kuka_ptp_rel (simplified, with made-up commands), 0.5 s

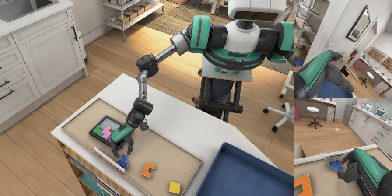R joints 55 52 -35 79 29 -76 86, 645 -467 36, 32 14 -94, 39 -92 0, 17, tips 15 25 124, 15 69 125, 6 43 74, -10 40 66, -21 39 60. L joints 74 41 -25 130 32 -89 115, 517 129 429, 69 -67 -27, -72 -68 -14, 96, tips 15 12 123, 21 -106 124, 4 -106 125, -13 -107 122, -28 -104 102. Torso joints 236. Base. Camera 1082 -293 836, -69 -12 -71, -17 99 0

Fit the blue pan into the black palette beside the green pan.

R: PTP_REL {A1 -0.88, A2 -0.13, A3 -0.30, A4 -0.08, A5 -0.88, A6 0.92, A7 0.62}
R: GRIP(16.4)
